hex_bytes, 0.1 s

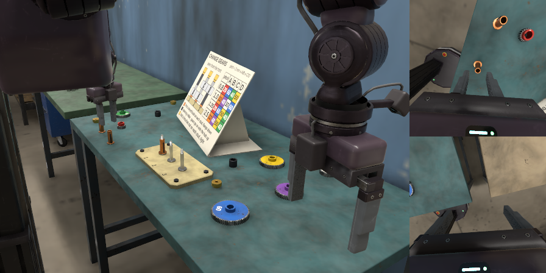R 155 272 402, 0 100 0, 39 0 -92, 110. L -328 416 1171, 0 100 0, 66 0 75, 36. Base. Camera 1362, 0 38 93, 100 0 0

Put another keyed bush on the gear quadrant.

8008008008008008000007FF80081B800800800AC3800800800
